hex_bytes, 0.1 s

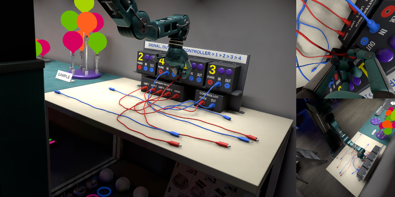R 165 236 1134, 31 84 44, 50 -54 68, 21, tips 0 30 107, 12 7 150, -11 6 149. Base. Camera 367, 2 29 96, 100 -8 0

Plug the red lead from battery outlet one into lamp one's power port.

800800800800800800DDF800800800800800800800800800800800800
